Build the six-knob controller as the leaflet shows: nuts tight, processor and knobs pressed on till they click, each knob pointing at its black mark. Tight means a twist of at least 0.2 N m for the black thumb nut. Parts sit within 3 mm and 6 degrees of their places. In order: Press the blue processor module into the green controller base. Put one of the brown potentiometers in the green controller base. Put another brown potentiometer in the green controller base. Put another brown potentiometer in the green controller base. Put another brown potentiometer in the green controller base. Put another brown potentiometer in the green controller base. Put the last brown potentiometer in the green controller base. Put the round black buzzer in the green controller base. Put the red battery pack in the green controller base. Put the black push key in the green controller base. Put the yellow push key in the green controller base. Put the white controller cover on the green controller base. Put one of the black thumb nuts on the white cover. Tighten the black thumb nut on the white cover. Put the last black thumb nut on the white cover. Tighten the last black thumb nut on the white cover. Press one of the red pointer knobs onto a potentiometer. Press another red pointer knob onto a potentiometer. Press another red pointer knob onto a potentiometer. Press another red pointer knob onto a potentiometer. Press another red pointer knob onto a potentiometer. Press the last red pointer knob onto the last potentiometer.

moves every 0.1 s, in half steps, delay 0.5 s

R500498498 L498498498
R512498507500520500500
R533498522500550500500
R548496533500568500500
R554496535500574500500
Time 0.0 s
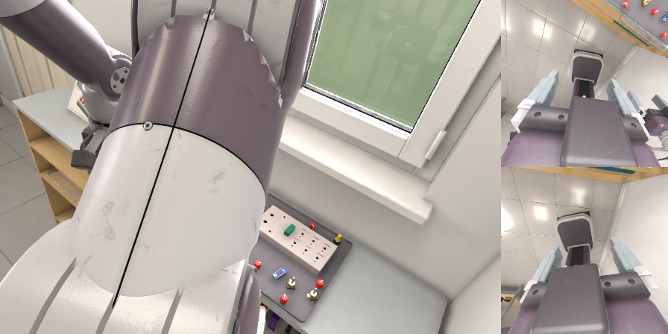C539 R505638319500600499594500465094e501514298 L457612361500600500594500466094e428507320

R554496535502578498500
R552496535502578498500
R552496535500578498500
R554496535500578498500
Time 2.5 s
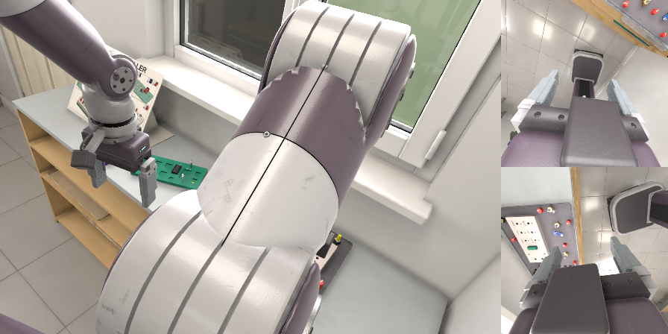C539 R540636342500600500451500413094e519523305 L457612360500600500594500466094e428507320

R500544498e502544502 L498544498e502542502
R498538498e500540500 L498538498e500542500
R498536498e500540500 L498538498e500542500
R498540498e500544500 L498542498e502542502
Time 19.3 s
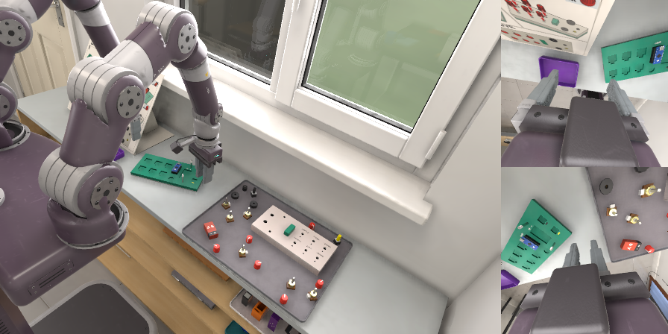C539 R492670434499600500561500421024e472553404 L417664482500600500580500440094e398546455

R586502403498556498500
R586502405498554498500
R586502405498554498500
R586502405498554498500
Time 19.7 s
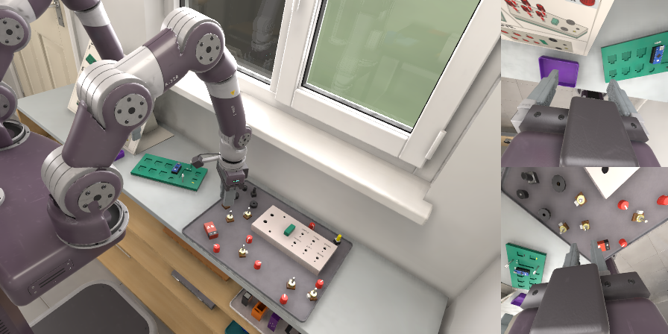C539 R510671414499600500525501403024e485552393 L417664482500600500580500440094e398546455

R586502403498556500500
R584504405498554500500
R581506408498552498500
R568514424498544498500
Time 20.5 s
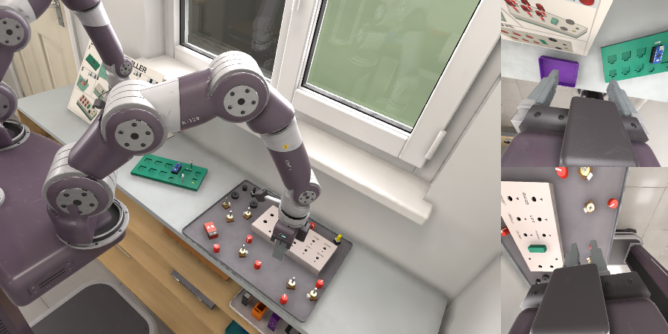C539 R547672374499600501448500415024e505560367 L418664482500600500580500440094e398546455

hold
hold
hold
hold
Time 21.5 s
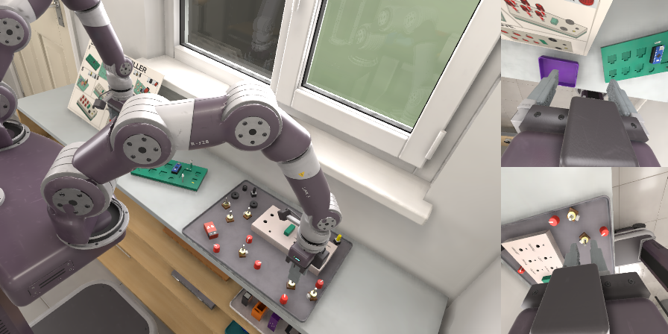C539 R553677367499600500436500423024e509566363 L418664482500600500580500440094e398546455

R496538498
R496534498
R498520500
hold
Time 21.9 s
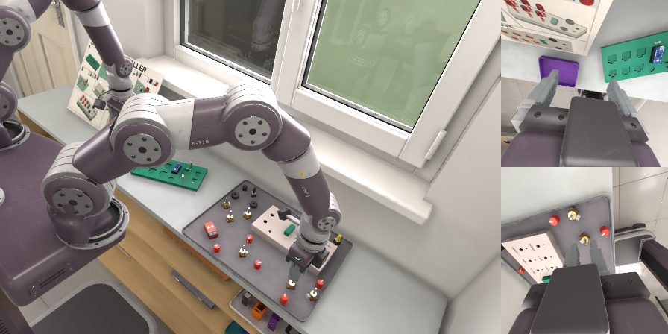C539 R553679367499600500436500423020e510567363 L417664482500600500580500440094e398546455

hold
hold
hold
R498498500500500498480
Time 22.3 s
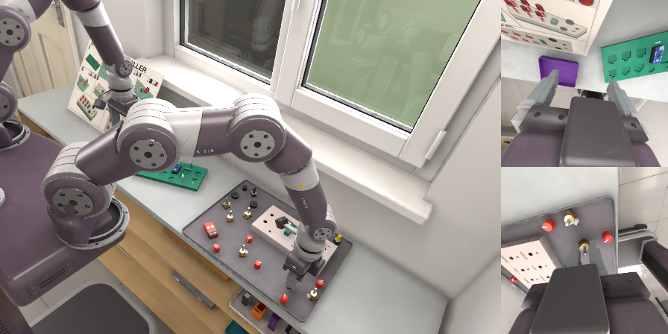C539 R553686367499600500436499423020e512571363 L418664482500600500580500440094e398546455

hold
hold
hold
R498490500 L496498498
R498462500 L483498481
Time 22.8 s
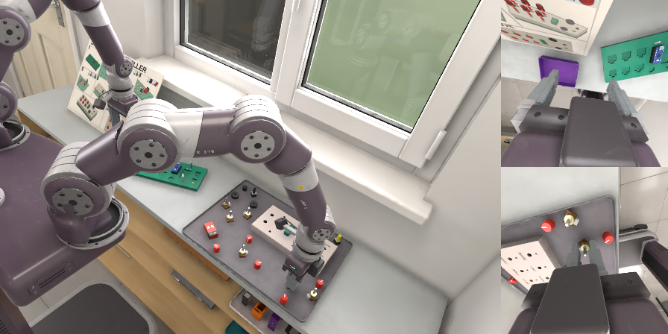C539 R553686367499600500436500423020e512572363 L418664482500600500580500440094e398546455

R494430504500496500500 L470496464
R466418526500468502500 L464496456
R439424553500438502500 L466496458
R418450575500422500500 L477498475
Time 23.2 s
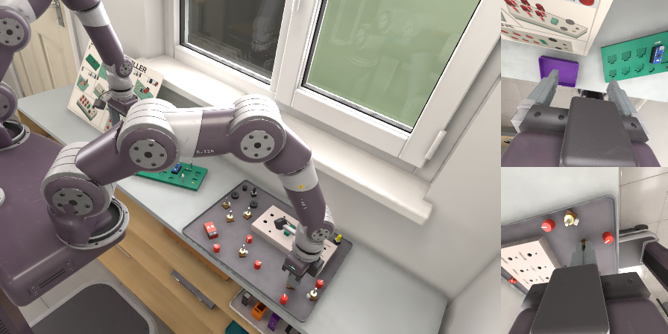C539 R553686367500600500436500423005e512571363 L417664482500600500580500440094e398546455

R405478587500420502500
R399492590500420502500
R399496590500418502500
R397496590500418502500
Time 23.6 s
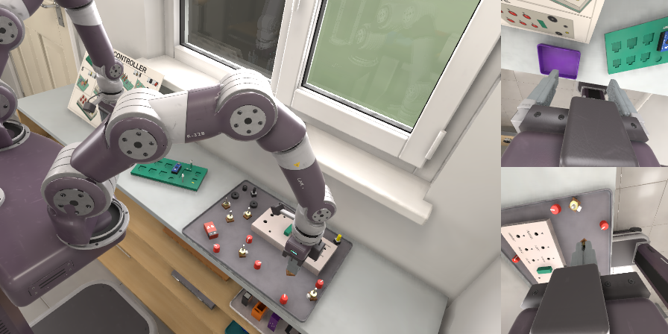C539 R547670373500600500455500411005e504558366 L411664473500600501580500440094e395543451

R397494590500418502500
R397494590502418502500
R399496590502418502500
R399496590502418502500
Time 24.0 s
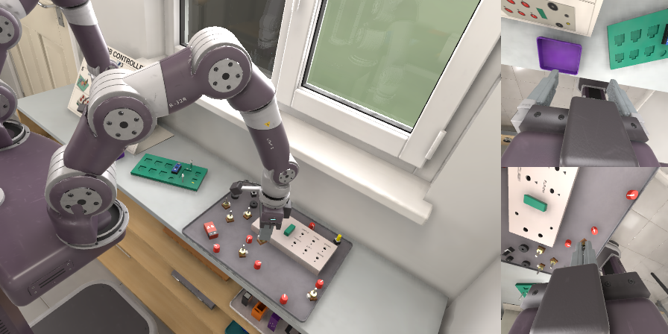C539 R527668392501600499514499401005e492550378 L410664472500600500580500440094e395543451

R397496590500418504500
R399496590500418502500
R397496592502418502500
R397496590502418504500
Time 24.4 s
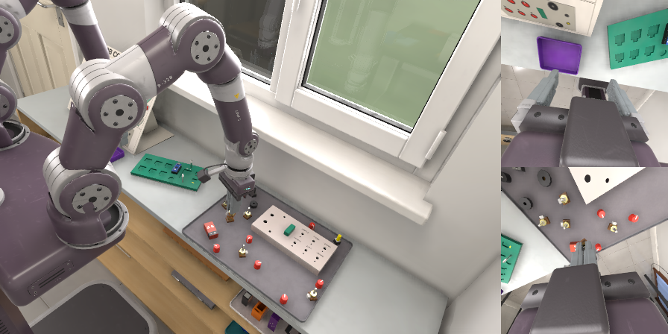C539 R506667411501600499567498426005e480547390 L410664472500600500580500440094e395542451

R399496590502418504500
R399496590502418502500
R399500588500418502500
R403514585500420502500
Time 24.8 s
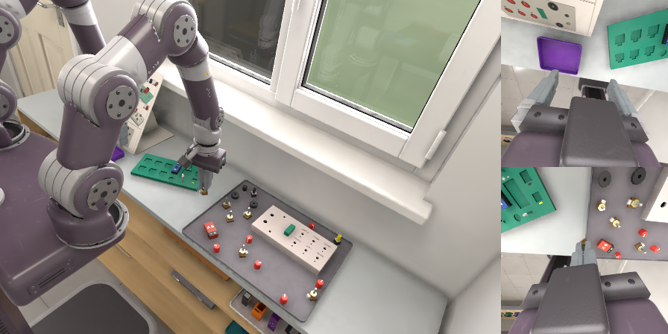C539 R487666428502600499596498471005e470547399 L410664472500600500580500440094e395542451

R416532575502426502500
R447552547502452502500
R479562517502480502500
R496552502
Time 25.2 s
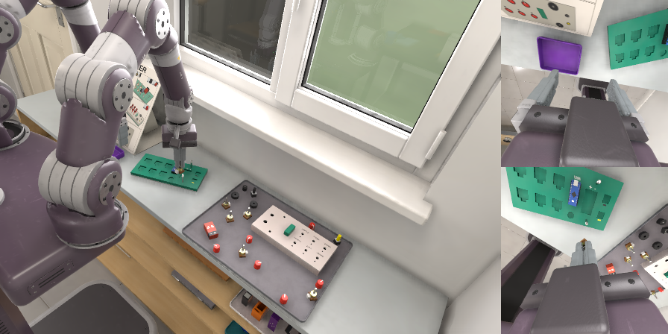C539 R463666450501600498592499538005e453551412 L410664472500600500580500440094e395542451

R500534498502498500500
R500518498
R498508498
hold
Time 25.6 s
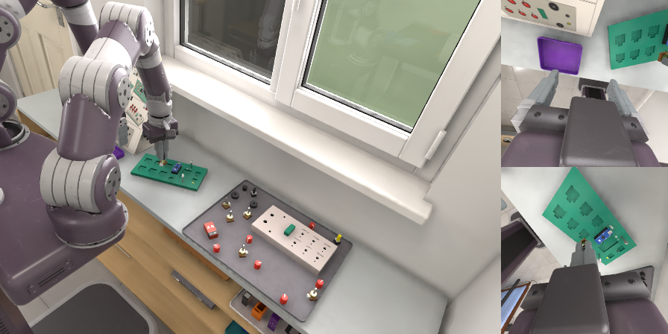C539 R451676461501600498573501569005e447562421 L410664472500600500580500440094e395542451

R500500498
hold
hold
hold
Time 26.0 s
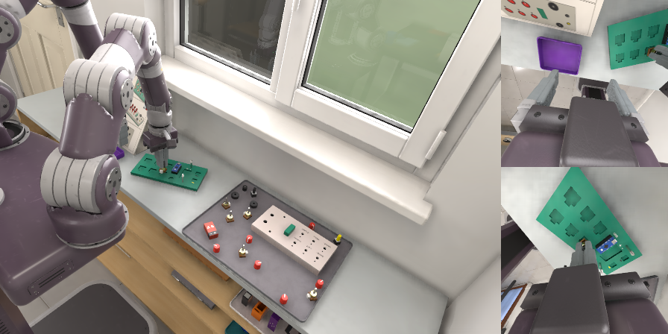C539 R451681461501600499572500569005e447565423 L410664472500600500580500440094e395542451

hold
R500498496
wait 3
R502504498
R502510498502502500500
R500510498
R500508498
R500508498
R500508498
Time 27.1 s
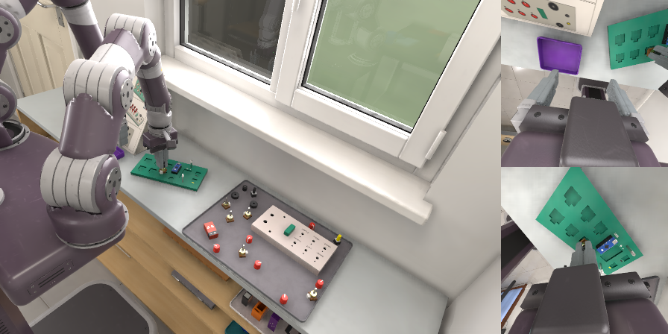C539 R451681461501600499572500569005e447566423 L410664472500600500580500440094e395542451

hold
hold
R500500498500500500514
R500500498500500500509
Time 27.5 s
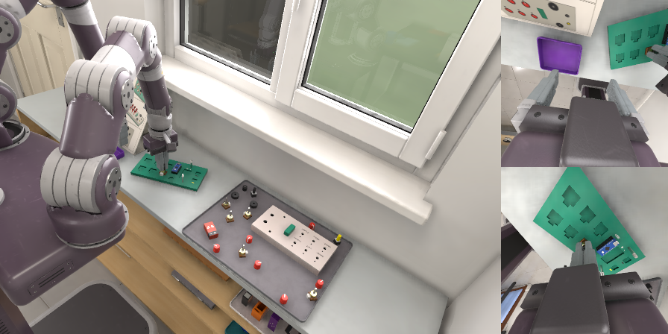C539 R452683461501600500573500569005e448567424 L410664472500600500580500440094e395542451

hold
hold
R500494498
R500466498
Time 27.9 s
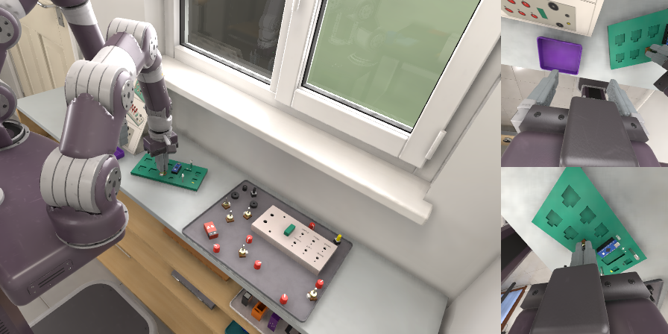C539 R451684461500600500573500569009e448568424 L410664472500600500580500440094e395542451

R504438492500502500500
R530432466500506500500
R560444437500512500500
R581468416500514502500
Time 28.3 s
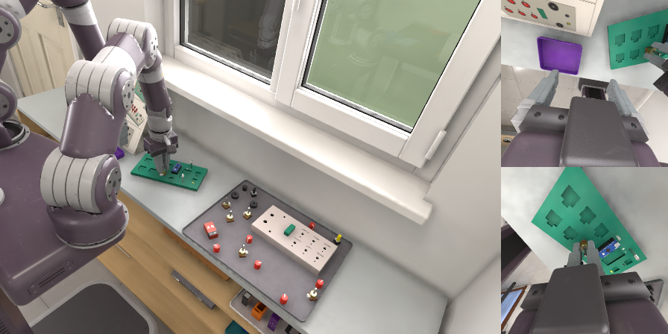C539 R452685461500600500573500569014e448568424 L410664472500600500580500440094e395542451

R589490407498514500500
R592500403498514500500e562476463 L500498498e500500498
R590502403498514500500
R590502403498514498500
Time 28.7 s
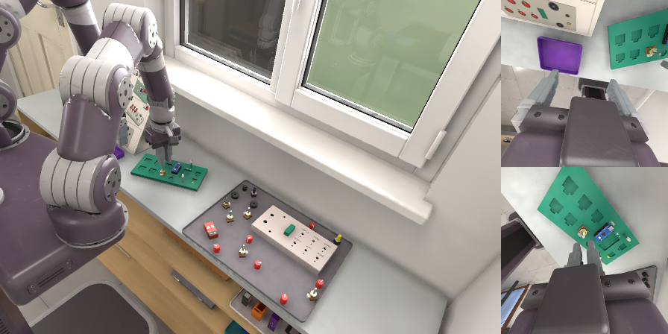C539 R458672454500600500576499565014e451556416 L410664472500600500580500440094e395542451

R592502403498514498500
R592502403498514498500
R592502403498516498500
R590504403498516498500
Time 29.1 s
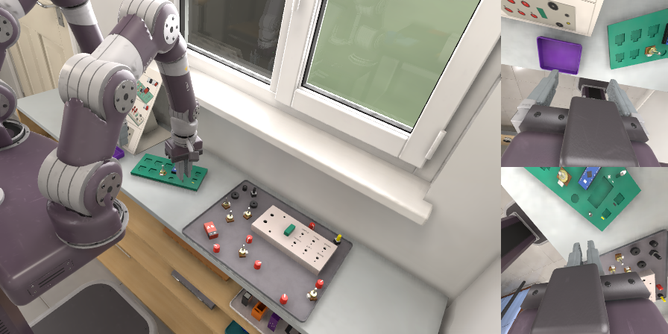C539 R477671435499600500582501557014e465550407 L410664472500600500580500440094e395542451

R590504403498514498500
R590504405498514498500
R583508413498514498500
R560522433496510498500
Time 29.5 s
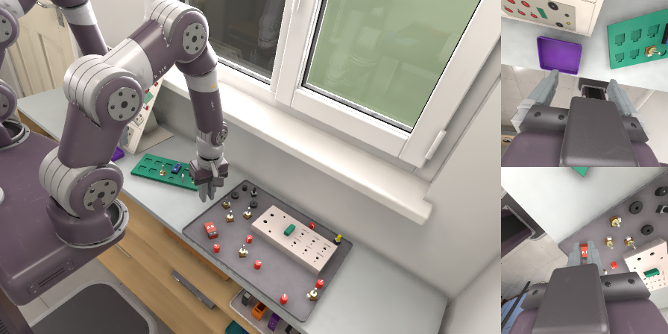C539 R496671414499600501588501548014e478549395 L410664472500600500580500440094e395543451

R536532458496506498500
R517522481
hold
hold
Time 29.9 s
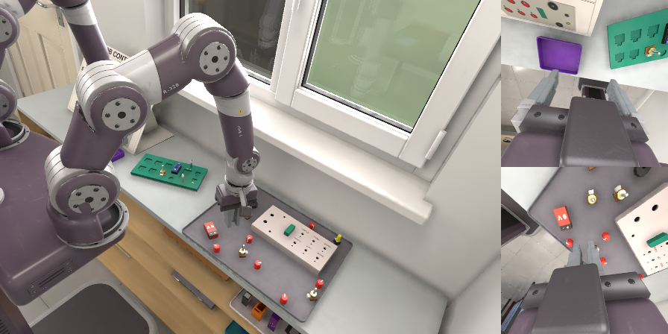C539 R515673395499600501592501538014e491551382 L410664472500600500580500440094e395543451

hold
hold
hold
hold
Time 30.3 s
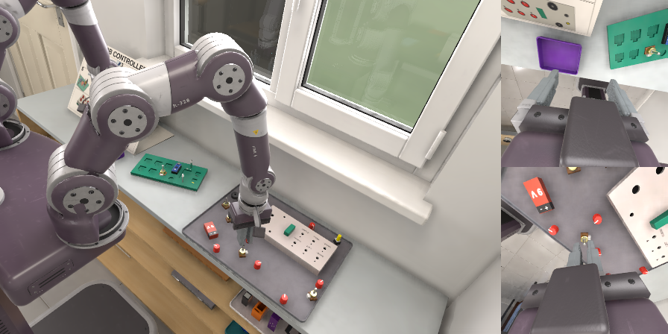C539 R520677390499600500593501536014e496555379 L410664472500600500580500440094e395543451

R498498500
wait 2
R498514500502500500506
R496532502
R498538500
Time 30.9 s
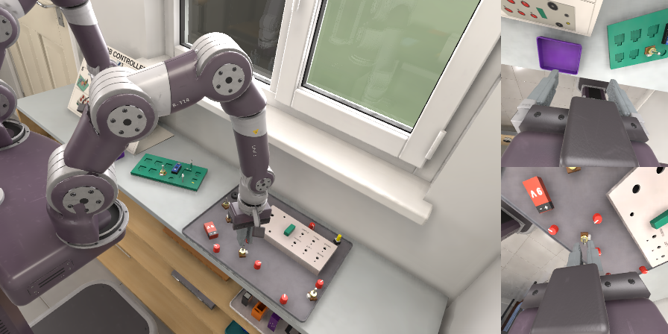C539 R520677390500600500593501536014e495555380 L410664472500600500580500440094e395543451

R500534500
R498520500
hold
hold
hold
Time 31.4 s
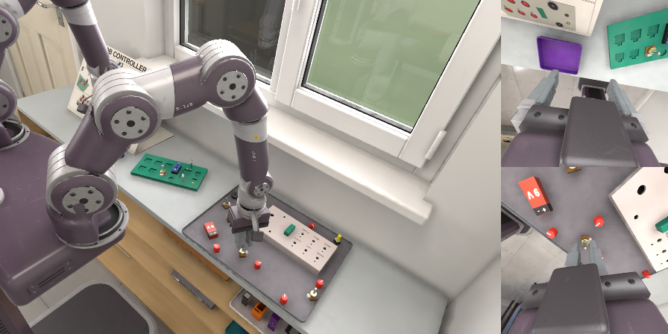C539 R520683390499600500593501536020e498560381 L410664472500600500580500440094e395543451

R498498498500502500480
hold
hold
hold
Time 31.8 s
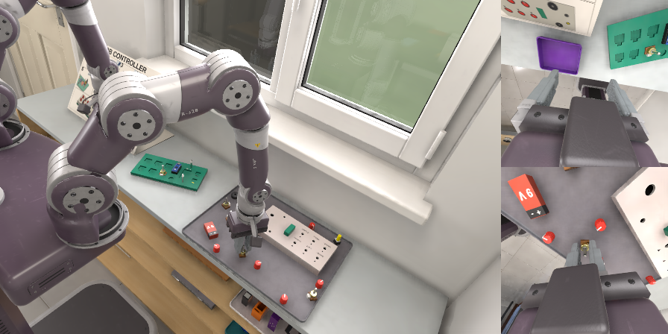C539 R520686390499600500593500536020e500562381 L410664472500600500580500440094e395542451

R500492500 L494498502
R500466500 L475498517
R494436504500504500500 L454500531
R474422527500524500500 L446500537
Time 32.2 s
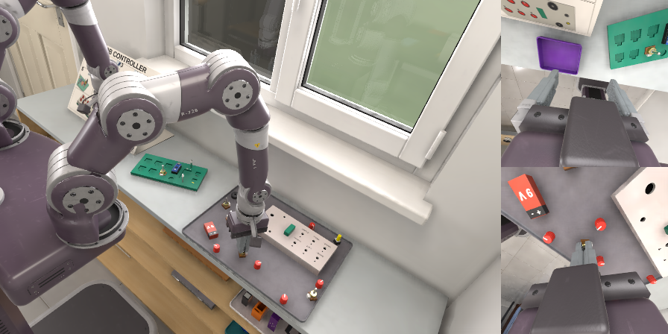C539 R520686390499600500594501535005e500562381 L410664472500600500580500440094e395543451

R455424554498546500500 L448498537
R435446578500558502500 L465498524502502500500
R423474594502564502500
R420490600502566502500 L498500500
R418494602502568502500
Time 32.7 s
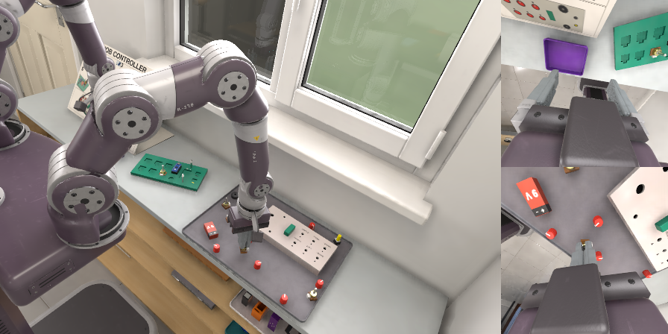C539 R519677391500600501595500532005e493553380 L404664476500600500580500440094e390543454

R416496599502566502500
R414496599502566502500
R414494601504566502500
R416494601504566502500
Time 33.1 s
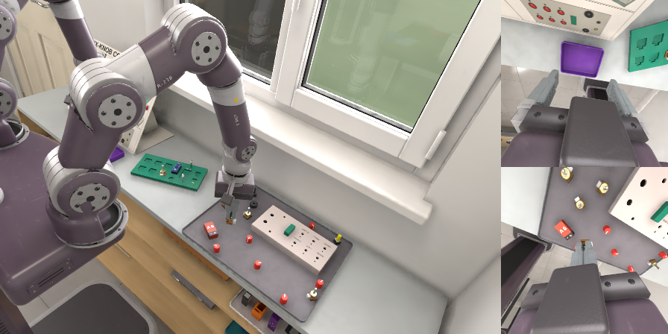C539 R505667408501600499599499488005e480547391 L398664481501600500580500440094e387543456

R416494601502568502500
R418496600502566502500
R416496599502566502500
R416500599502566502500
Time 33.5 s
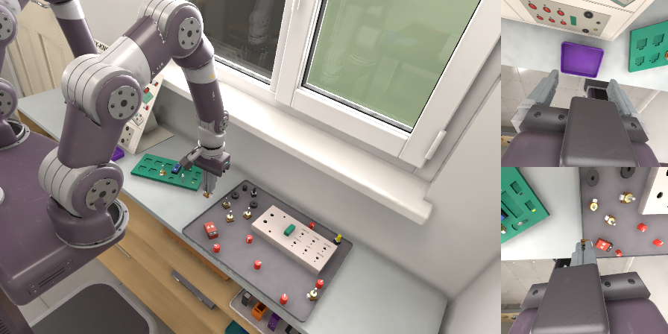C539 R488667430501600499582498442005e468548403 L398664481500600501580500440094e387543456

R423516592504564500500
R433534582504560500500
R459552550502540500500
R485560517
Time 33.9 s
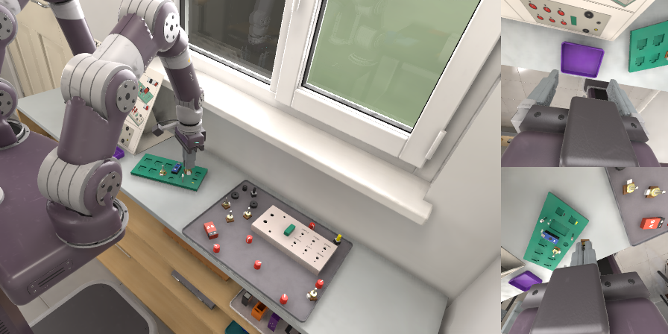C539 R471666452501600498544498410005e457553414 L398664481500600501580500440094e387543456

R498550502
R500534496
R500518496502500500500
R500506498
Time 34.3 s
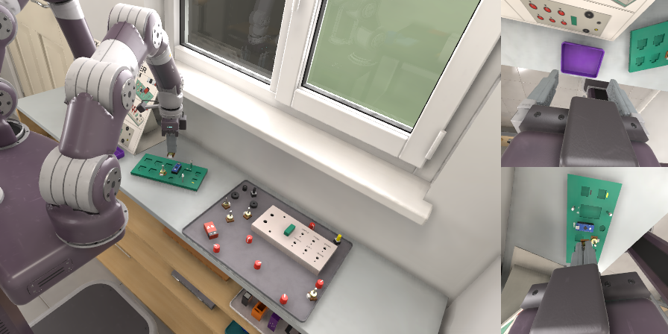C539 R456671470501600498501498400005e449564424 L398664481500600501580500440094e387543456

R500502498
R500500498
hold
hold
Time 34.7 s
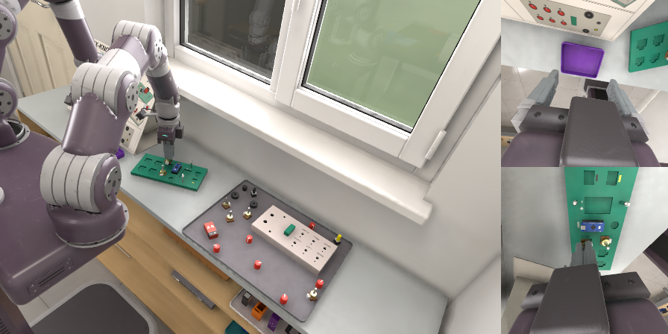C539 R455680471501600499498499400005e449570427 L398664481500600501580500440094e387543456

hold
hold
R502498496
hold
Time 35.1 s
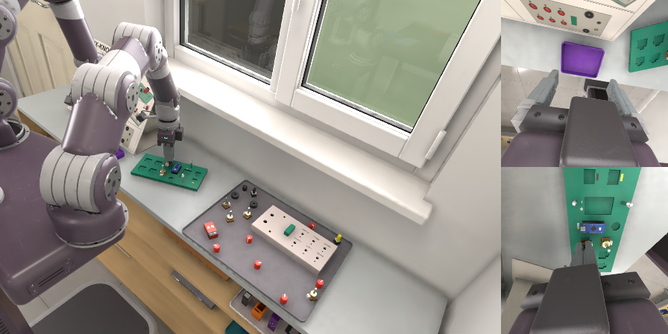C539 R455681471501600499498499400005e450570427 L398664481500600501580500440094e387543456

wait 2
R500504498500504500500
R500510498
R500510498502504500500
R500506498502502500500
R500506498
R500508498
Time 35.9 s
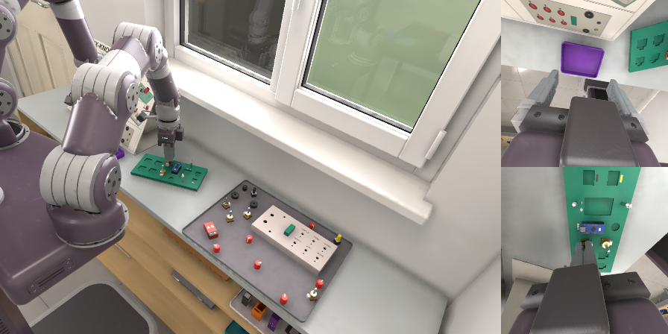C539 R455682471501600499497499400005e450571427 L398664481500600501580500440094e387543456

R500506498
hold
hold
R500502496500500500515
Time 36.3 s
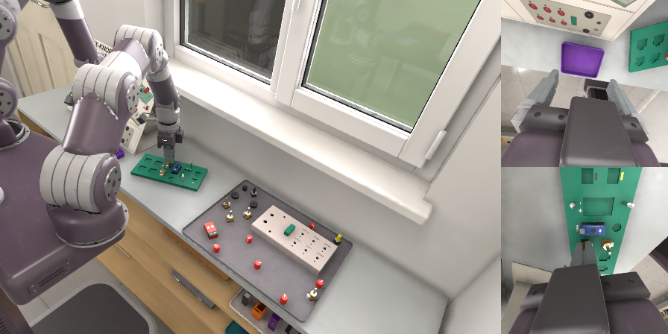C539 R455684471501600500496500400005e450572428 L398664481500600501580500440094e387543456

R500502496500500500509
hold
R500498498
R500478498
R500446496
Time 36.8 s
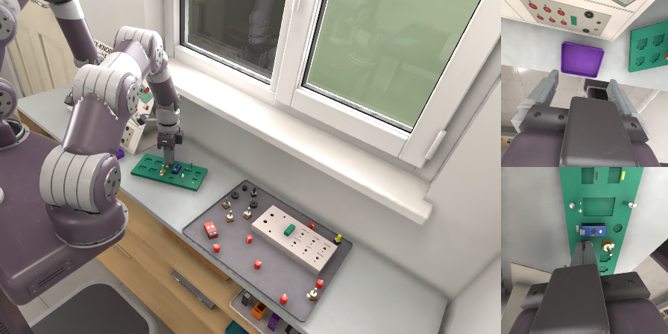C539 R455684471501600499496500400018e450573428 L398664481500600501580500440094e387543456

R519430479500502500500
R555438447500504500500
R585458421500508502500
R597482407498508502500
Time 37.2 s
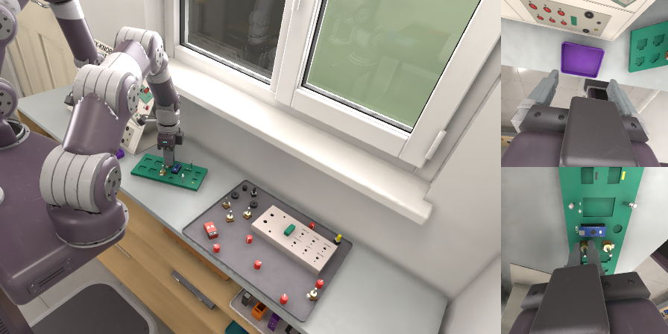C539 R455683471501600499496499400014e450572427 L398664481500600501580500440094e387543456

R600498404498508500500
R602502404498508498500
R602504402498508498500
R602504402498508500500
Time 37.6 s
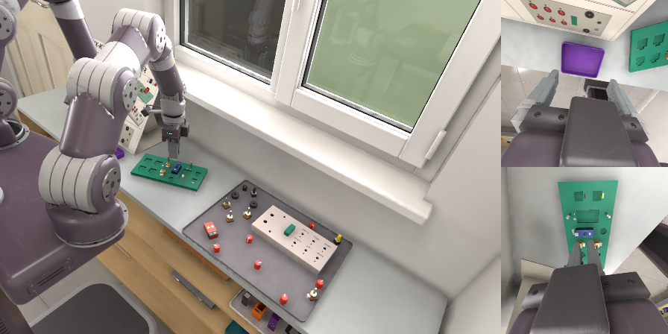C539 R465671462500600500493500400014e456559419 L398664481500600501580500440094e387543456

R600504402498508500500
R600506404498508498500
R585516419498506498500
R557530441498504498500
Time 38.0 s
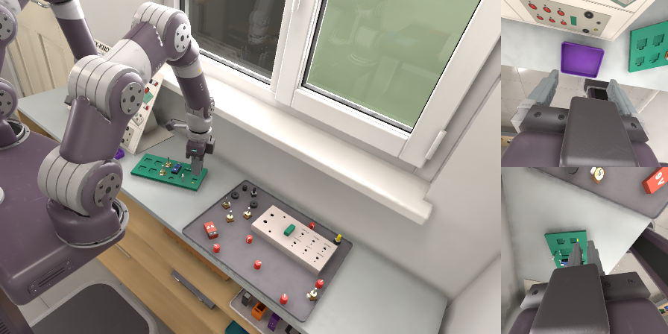C539 R487671441500600500487500401014e469554409 L398664481500600501580500440094e387543456

R532528468
R513514487500502498500
hold
hold
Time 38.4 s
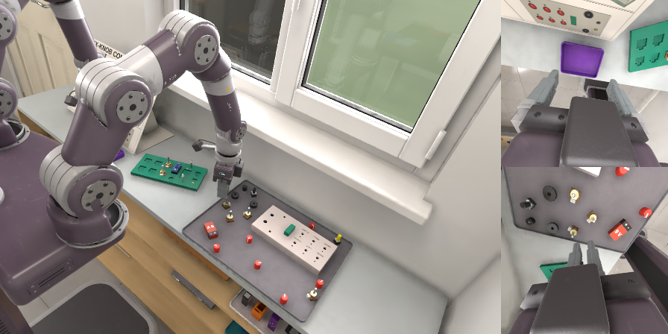C539 R507673422499600500482500402014e483555398 L398664481500600501580500440094e387543456

R500498498
R500508498498500500506
R500524498
R500536500
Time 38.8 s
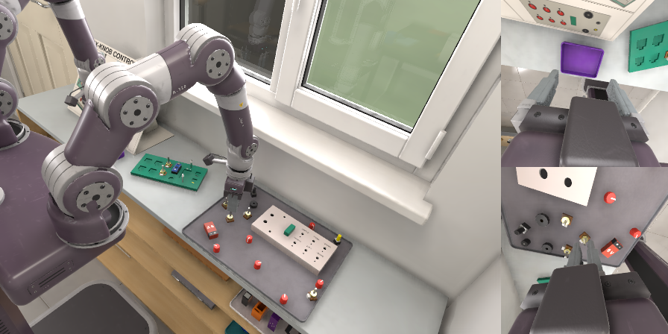C539 R511677418499600500481500402014e487558397 L398664481500600501580500440094e387543456

R500538500500502498500
R498528498
R498512498
hold
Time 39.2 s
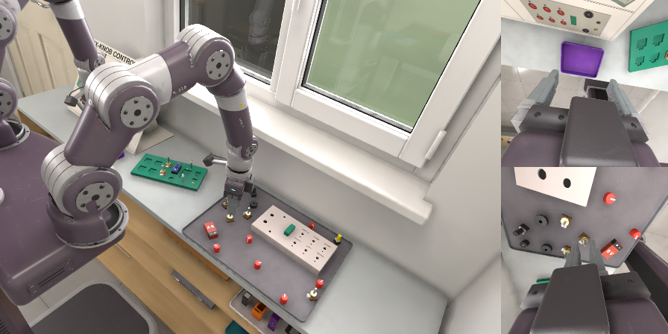C539 R511680418499600499481499402020e488560398 L398664481500600501580500440094e387543456

hold
hold
hold
R500498500500500500480
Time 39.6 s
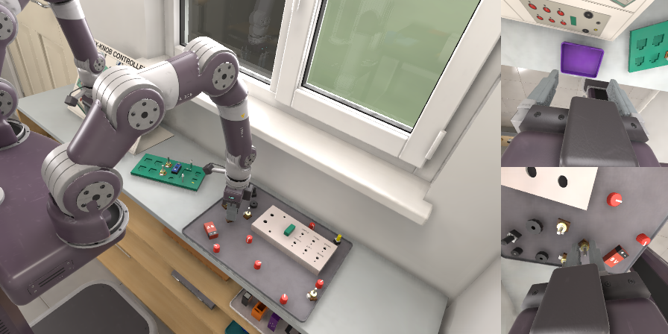C539 R511686418500600499480499402020e490565400 L399664481500600501580500440094e387543456

hold
hold
R498498498
R498492498
R500466498
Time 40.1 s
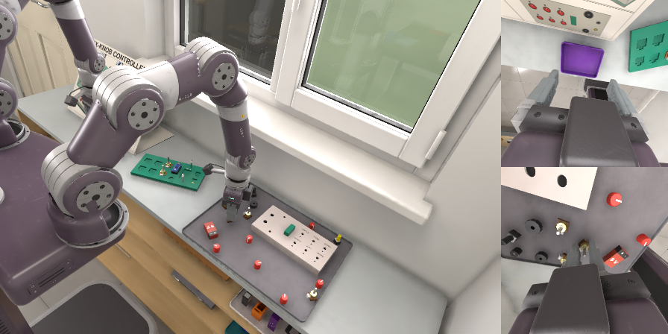C539 R511686418500600499480499402011e490564400 L398664481500600501580500440094e387543456

R496438500500494500500
R481426511500472500500
R463430522500448500500
R444450535500432502500
R429470544500426502500
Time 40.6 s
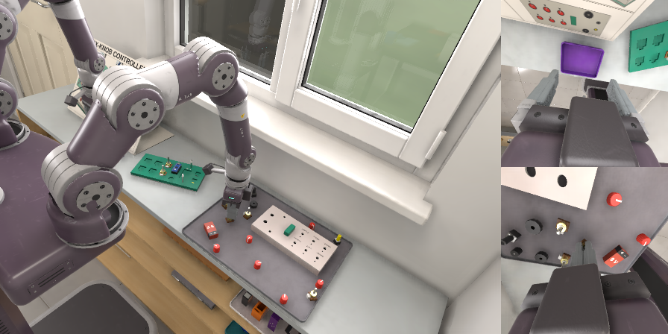C539 R511685418500600499480499402005e489562399 L399664481500600501580500440094e387543456

R423486548500424502500
R421492548500422502500
R421494550500424502500
R421494550502424502500
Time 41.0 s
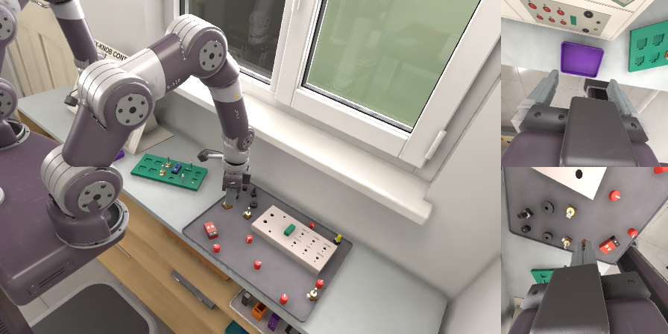C539 R506670421501600500506500400005e480552397 L398664481500600501580500440094e387543456

R421496550502424502500
R421496550502424502500
R421496550500424500500
R421494548500424500500
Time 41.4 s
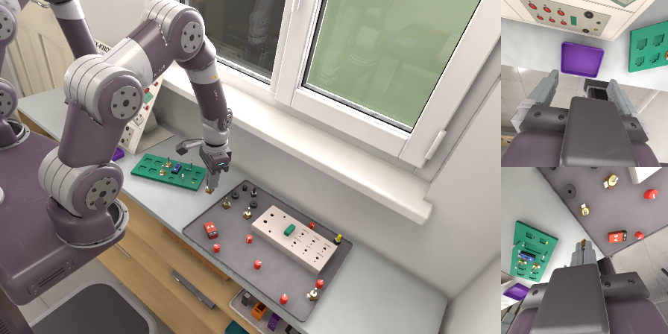C539 R490667432501600499559499419005e469550403 L398664481500600501580500440094e387543456

R421494550502422502500
R421496548502424502500
R421498550502424502500
R421502548500424502500
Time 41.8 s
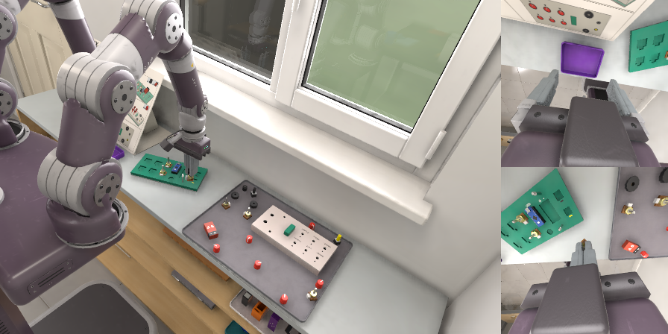C539 R474666443500600500593499463005e459550408 L398664481500600501580500440094e387543456

R425518544500422500500
R436534540502428500500
R461550524502454502500
R486558507502482502500
